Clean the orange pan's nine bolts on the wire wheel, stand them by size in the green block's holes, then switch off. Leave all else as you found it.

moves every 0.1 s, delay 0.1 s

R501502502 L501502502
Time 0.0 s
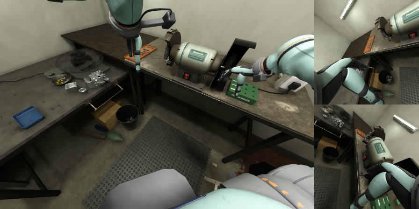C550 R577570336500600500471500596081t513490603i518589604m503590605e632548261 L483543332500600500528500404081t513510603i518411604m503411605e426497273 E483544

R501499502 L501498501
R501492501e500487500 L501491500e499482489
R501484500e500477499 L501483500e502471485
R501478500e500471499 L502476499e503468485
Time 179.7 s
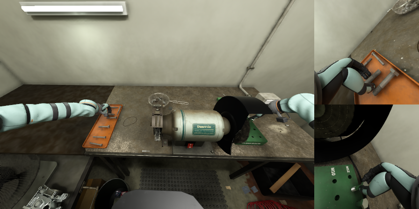C543 R630612343502600503451498587011t513528604i518548604m504553605e632572251 L420633368501600510498510400021t512477604i518444606m504444605e387555286 E502540

hold
hold
hold
Lt502501500
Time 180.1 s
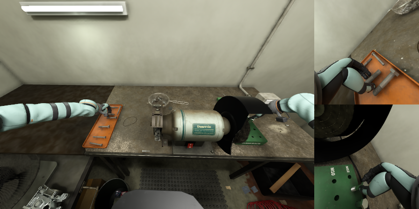C543 R630613344502600503451498587011t513528604i518548604m504553605e632572252 L420633368501600510497510400020t512477605i518444606m504444605e387555286 E502540

hold
Lt501494500i500506500m500505500
L500504499t500495500
L500503499t500495500i500506500m500505500
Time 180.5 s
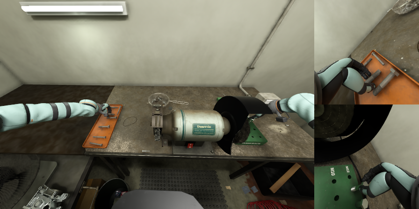C543 R630612344502600503451498587011t513528604i518548604m504553605e632572252 L420633368501600510497510400020t512477605i518445606m504445605e387555286 E502540

Lt500494500i500506500m500505500
Rt501512497m500491496 Lt500494500i500506500m500505500
L500503500t500499500i500504500m500505500
Lt501494498i499504498m500502499
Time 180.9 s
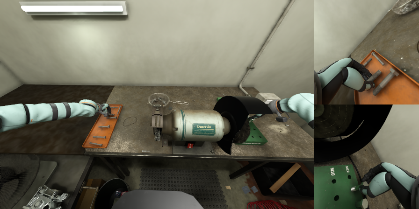C543 R630612344502600503451498587011t513527604i518548604m504553605e632572252 L420633367501600510497510401009t512473605i518451606m504451606e387555286 E502540

Lt501488496i499508497m500503498
Lt502481493i499510495m500504497
L500502499t502481493i499511495
Rt498512496 L500498500i499512495m500506497
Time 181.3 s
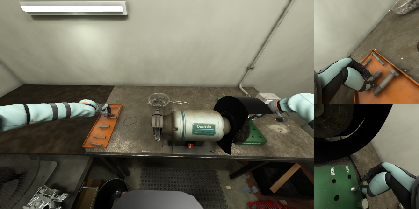C543 R630612344502600503451498587010t514528604i518549604m503552605e632572252 L420633368501600510497510401008t512472605i518453606m504452605e387555286 E502540

L500492500
L500486499
R500500499 L500482498
L500483499
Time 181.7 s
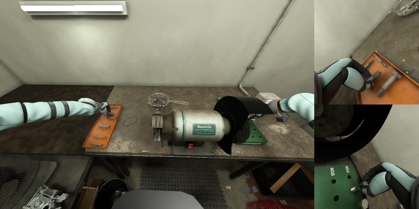C543 R630612344502600503451498587010t514528604i518549604m503553605e632572251 L420629367501600510498510401007t512471604i518452606m503451605e386553285 E502540

L500488499
L500493499
hold
hold
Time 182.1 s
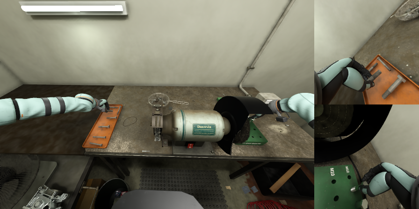C543 R630612344502600503451498587010t514528604i518549604m503553605e632572251 L420623367501600510497510401007t512471604i518452606m503451605e385550284 E502540

hold
hold
hold
hold
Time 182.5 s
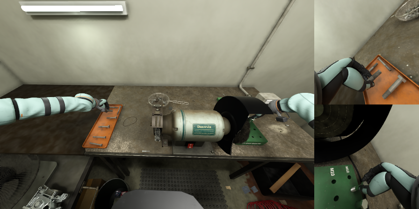C543 R630612344502600503451498587010t514528604i518549604m503553605e632572251 L419623367501600510497510401007t512471604i518452606m503451605e385549284 E502540

hold
hold
hold
hold
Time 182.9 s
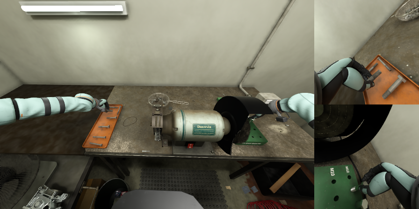C543 R630612344502600503451498587010t514528604i518549604m503553605e632572251 L419623367501600510497510401007t512471604i518452606m503451605e385549284 E502540

hold
Rt497512496
hold
hold
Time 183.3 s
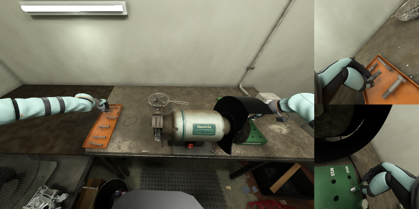C543 R630612344502600503451498587010t514528604i518549604m503553605e632572251 L419623367501600510497510401007t512471604i518452606m503451605e385549284 E502540

hold
hold
hold
hold
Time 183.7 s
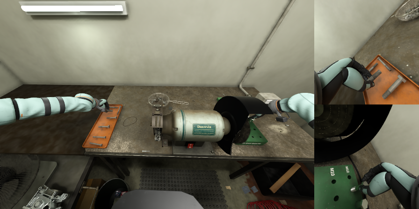C543 R630612344502600503451498587010t513528604i518549604m503553605e632572251 L419623367501600510497510401007t512471604i518452606m503451605e385549284 E502540

hold
hold
hold
hold
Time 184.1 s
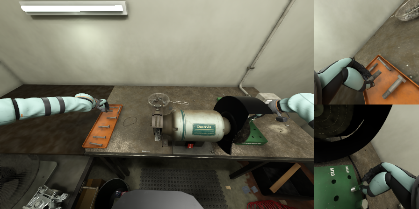C543 R630612344502600503451498587010t513528604i518549604m503553605e632572251 L419623367501600510497510401007t512471604i518452606m503451605e385549284 E502540

hold
hold
hold
hold
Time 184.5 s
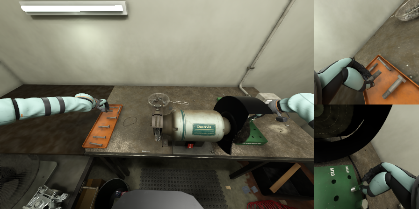C543 R630612344502600503451498587010t513528604i518549604m503553605e632572251 L419623367501600510497510401007t512471604i518452606m503451605e385549284 E502540

hold
hold
hold
hold
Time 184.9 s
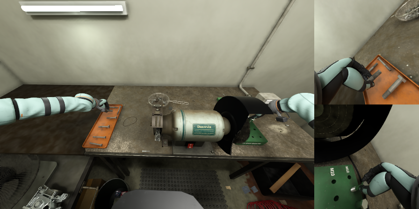C543 R630612344502600503451498587010t513528604i518549604m503553605e632572251 L419623367501600510497510401007t512471604i518452606m503451605e385549284 E502540

hold
hold
hold
hold
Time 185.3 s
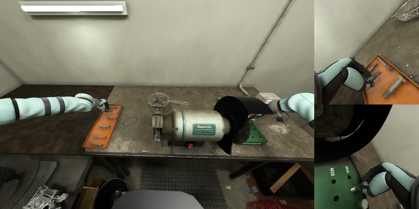C543 R630612344502600503451498587010t513528604i518549604m503553605e632572251 L419623367501600510497510401007t512471604i518452606m503451605e385549284 E502540

hold
R500504498503500499500 L504499494502500500500
R499507497506500499500 L509499488505499500500
R499509496506500498500 L517498477510499500500
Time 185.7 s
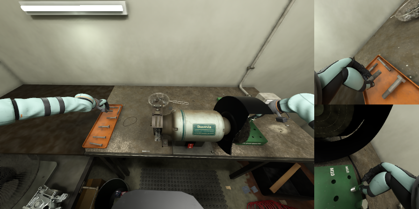C543 R630613344503600505451497587010t513528604i518549604m503553605e632572250 L420623367501599511497511401007t512471604i518452606m503451605e385550283 E502540

R499510497505500498500 L524496468515498501500t501483494
R500509498 L530494461519497501500e487509482
R501507499 L534493457521497501500
R500504499501500500500 L536493454522498501500
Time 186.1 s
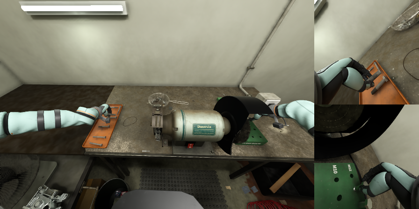C543 R629616343505599511451492587010t513528604i518549604m503553605e633575247 L430621355499595531500531405007t512471604i518452606m503451605e379555276 E502540

L537493454523498500500
L538495455521498500500
L539496457518499500500
L540498459515501500500e519546503
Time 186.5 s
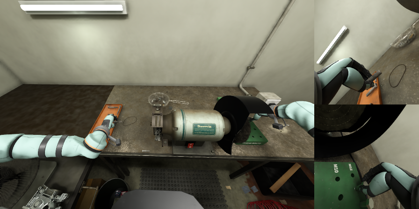C543 R629617343505599512451492587010t513528604i518549604m503553605e633575246 L446616336498580560503560420007t511471604i518453605m503451605e380570274 E502540

L542499461512502500500e524545503
L543499462510503500500e529545502
L543499463509504500500e532543502
L542496463508505500500e534539501
